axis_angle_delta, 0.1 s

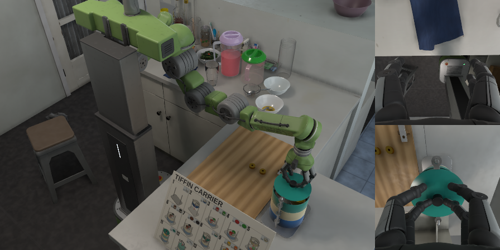R 64 -781 205, 0 -1 -100, 1 -100 1, 40, tips 19 -28 146, 18 28 146, -18 18 146, -18 -19 146. L 459 263 151, 0 0 -100, 0 -100 0, 126, tips 18 74 147, 18 -74 147, -18 -74 147, -18 74 147. Base. Camera -818 -1088 1253, 54 52 -66, 66 -75 -5

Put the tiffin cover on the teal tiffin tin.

right position: 0.0 0.0 -0.3; gripper: 4.0; thumb: 0.0 0.0 0.0; index: 0.0 0.0 0.0; middle: 0.0 -0.8 -0.2; ring: 0.0 0.8 -0.2
left position: 0.0 0.0 0.0
base: 0.0 0.0 0.0
